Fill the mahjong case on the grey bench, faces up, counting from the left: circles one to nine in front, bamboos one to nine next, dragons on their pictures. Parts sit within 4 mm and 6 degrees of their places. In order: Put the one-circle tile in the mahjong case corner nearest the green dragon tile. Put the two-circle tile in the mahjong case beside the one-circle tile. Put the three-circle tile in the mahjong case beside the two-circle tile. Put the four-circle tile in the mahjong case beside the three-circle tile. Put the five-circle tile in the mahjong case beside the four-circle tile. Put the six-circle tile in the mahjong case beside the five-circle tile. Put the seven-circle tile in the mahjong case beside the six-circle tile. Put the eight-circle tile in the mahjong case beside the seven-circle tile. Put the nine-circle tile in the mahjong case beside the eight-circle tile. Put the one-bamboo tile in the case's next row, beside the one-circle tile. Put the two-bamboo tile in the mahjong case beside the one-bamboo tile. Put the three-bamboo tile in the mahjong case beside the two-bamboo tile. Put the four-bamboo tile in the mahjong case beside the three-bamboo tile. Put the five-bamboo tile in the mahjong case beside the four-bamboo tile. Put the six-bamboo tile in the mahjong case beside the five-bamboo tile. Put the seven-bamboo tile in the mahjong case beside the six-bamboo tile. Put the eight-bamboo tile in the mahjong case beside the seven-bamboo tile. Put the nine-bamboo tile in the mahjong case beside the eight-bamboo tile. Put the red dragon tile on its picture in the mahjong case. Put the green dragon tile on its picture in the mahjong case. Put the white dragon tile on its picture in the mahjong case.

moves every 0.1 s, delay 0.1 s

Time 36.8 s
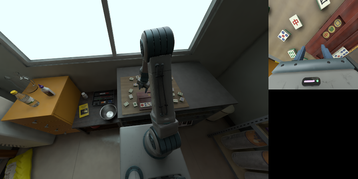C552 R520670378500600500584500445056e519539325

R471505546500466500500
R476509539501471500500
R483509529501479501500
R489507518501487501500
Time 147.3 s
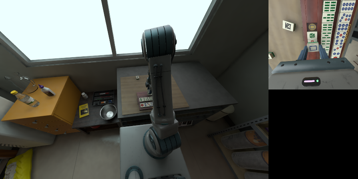C552 R540668372500600500518500402039e520537323

R536509506500504499500
R523507504500503499500
R510505502
R504504501
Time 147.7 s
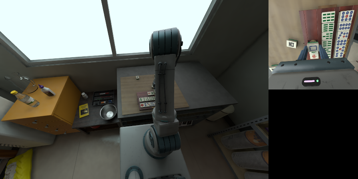C552 R554672374500600499512499401039e528540329

R500503500
hold
hold
hold
R498504500
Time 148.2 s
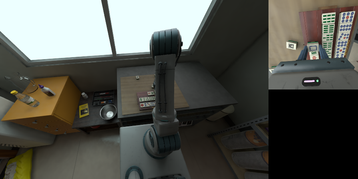C552 R554673374500600500512500401039e528541330

R496508499
R496509499
R497506499
R499505500
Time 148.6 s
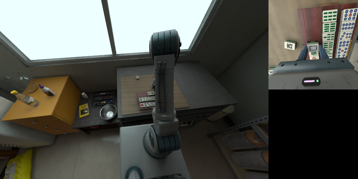C552 R553675374500600500512499401039e528542331

R500506500
R500507500
R500508500
hold
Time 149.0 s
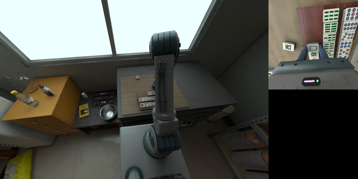C552 R552678374500600500512499401039e529544333

hold
R500500500
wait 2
R500500500500500500510
R500500500500500500507
